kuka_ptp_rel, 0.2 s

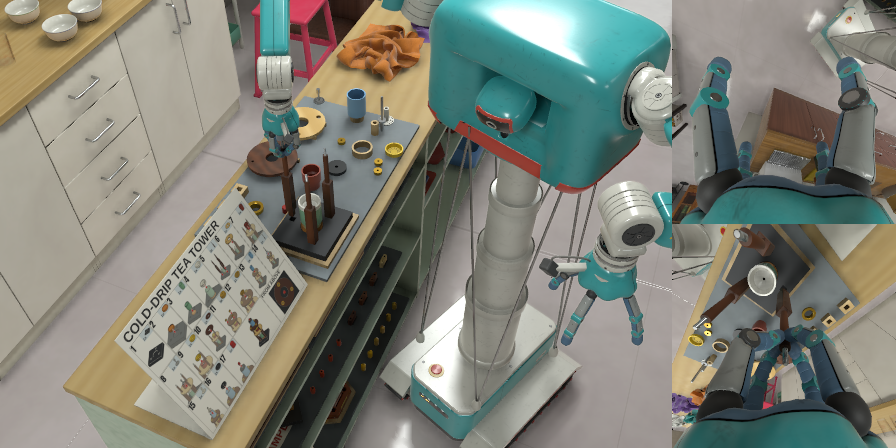R joints 94 82 -111 115 95 -62 121, 396 -375 1068, 0 -3 -100, 29 -96 3, 5, tips 0 -7 121, 9 0 123, 0 11 122, -9 0 122. L joints 58 82 -38 108 98 -105 131, 405 399 1213, 0 0 -100, 0 -100 0, 126, tips 0 73 123, 73 0 123, 0 -73 123, -73 0 123. Torso joints 598. Base. Camera 1105 620 2118, -44 -52 -73, -73 69 -5

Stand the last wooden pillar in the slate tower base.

R: PTP_REL {A1 -0.17, A2 -0.12, A3 -0.03, A4 0.01, A5 -0.18, A6 0.17, A7 0.15}
R: GRIP(0.0)
R: SET_index({index_x 0.1, index_y 1.0, index_z 0.0})
R: SET_ring({ring_x 0.1, ring_y 1.0, ring_z -0.1})
